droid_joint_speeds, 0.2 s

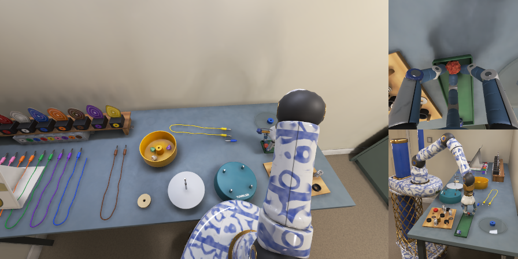R joints -9 51 -22 90 26 44 -7, 576 -53 18, 0 1 -100, 95 -30 0, 17, tips 0 -24 146, 19 12 146, -3 2 144. Torso joints 585. Base. Head 19 52. Camera 11 175 752, 58 20 -79, 32 -95 0

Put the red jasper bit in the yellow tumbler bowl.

[0.00, 0.00, 0.00, 0.00, 0.00, 0.00, 0.00, 1.00, 0.000, 0.000, 0.000, 0.000, 0.000, 0.000, 0.000, 0.000, 0.000, 0.000, 0.000, 0.000, 0.00, 0.00, 0.00]
